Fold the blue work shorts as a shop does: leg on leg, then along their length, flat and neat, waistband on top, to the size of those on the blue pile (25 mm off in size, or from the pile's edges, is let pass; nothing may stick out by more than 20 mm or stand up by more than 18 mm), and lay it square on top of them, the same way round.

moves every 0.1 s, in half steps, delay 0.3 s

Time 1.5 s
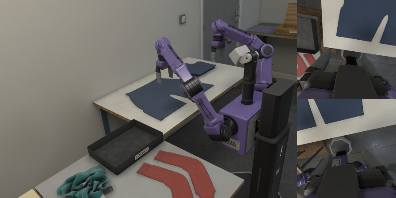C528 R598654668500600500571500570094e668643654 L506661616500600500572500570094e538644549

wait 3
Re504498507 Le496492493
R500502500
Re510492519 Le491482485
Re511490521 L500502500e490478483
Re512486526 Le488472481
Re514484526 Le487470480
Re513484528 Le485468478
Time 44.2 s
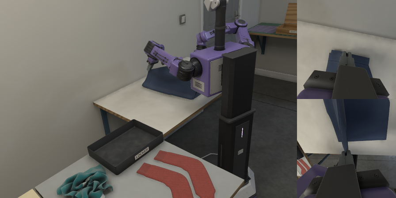C528 R567675686481596482564527572005e652620735 L476695753456586527566511574004e490622658

R535548534495498505500 L518526517
R535552534495498505500 L518528517498498501500
R533552533494498507500 L516528517
R531554533494498507500 L516528517
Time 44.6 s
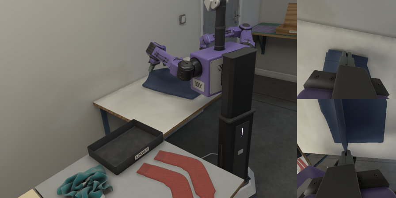C528 R573683693478595478562531572005e662627735 L479699756455585526566513574004e493626662

R531552531496498507500 L516530517500500502500
R530552528496498507500 L514528516500500502500
R528550528497498505500 L515528514
R526548527495498505500 L513526514
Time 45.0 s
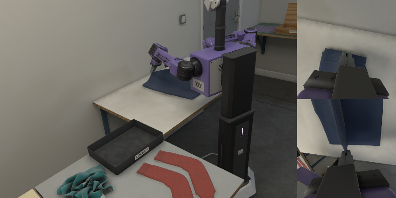C528 R578691698475593475560536572005e672635733 L482703759454586524565514574004e496629666

R526546527495498505500 L514526512
R525544525 L510524511
R523544522497500505500 L510522511
R521540522497500505500 L510520511
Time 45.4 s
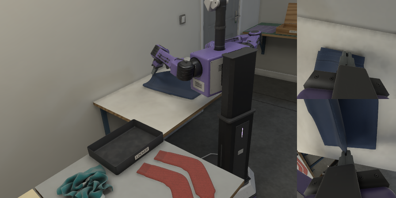C528 R583699703472592472558539571005e680640729 L484708761454585524565514574004e500633669

R520540520497498505500 L508520510
R520536520 L508518510
R518536517497498503500 L508518508
R516534517497500503500 L506516508
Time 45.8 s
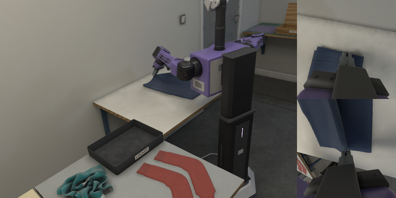C528 R586706706469590470557542571005e685644726 L486711763454585524565514575004e502636671

R515532514497500503500 L507514506
R515528512497500503500 L505514505
R514524510 L505514505
R509518506
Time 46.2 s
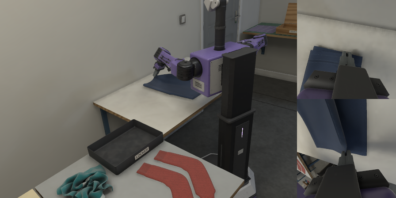C528 R589711709468589469555545571005e689646723 L487714764454585524565514574004e505639672

hold
hold
hold
hold
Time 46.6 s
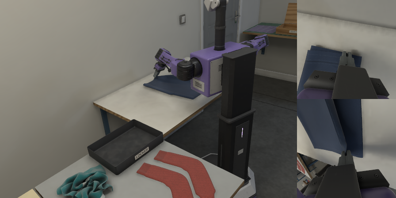C528 R591715711467588467554546570005e690647722 L488716765454585524565514574004e506641673

R503504503 L501504502
R507510506 L503508505
R510518509 L506512508
R512522509 L508516510
R512522509 L508516510
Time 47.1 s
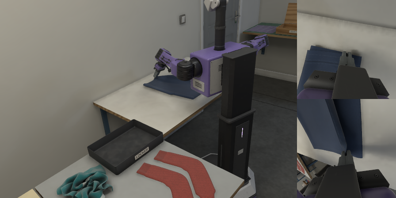C528 R591716711467589468554546570005e690647722 L488716765454585524565514574004e506641673

R510520509 L506514510
R507514506
hold
hold
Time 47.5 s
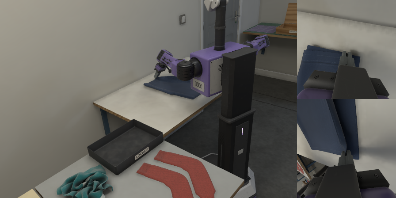C528 R592719713467588467554546570005e691647721 L489719767454585524565514574004e509644674

hold
R500500500500498500526 L500500500500500502530
hold
hold
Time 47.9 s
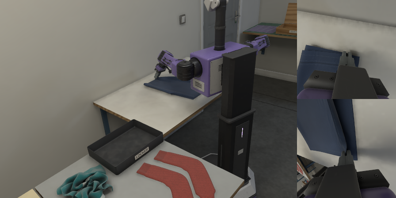C528 R593720713467588468555546570005e691648721 L489719767454585524565514574004e510645675

L500500500500500500500
hold
R500498500
R502498500 L502498500
R507494506 L507494504
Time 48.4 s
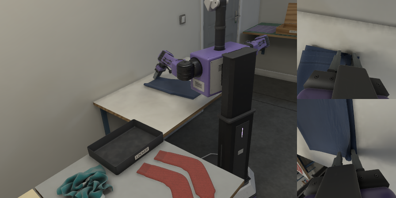C528 R593721713467588467554546570031e691648721 L489719767453585524565515574034e511646675

R512488509 L512486509
R516480517 L519476513
R521472522502500499500 L525466517
R522462526505500495500 L530458518
R520454526506500493500 L533450517503500497500e511486505
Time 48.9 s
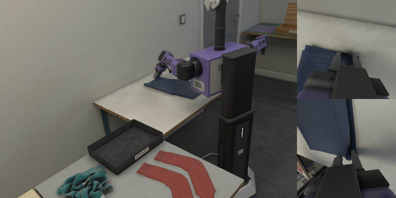C528 R594720714467588467554546570031e692647721 L490719768453585524565515574034e512646675

R516446525509500490500 L530446510
R511444521511500488500 L528444505505502495500
R504456516 L520454501
R502474509506500493500
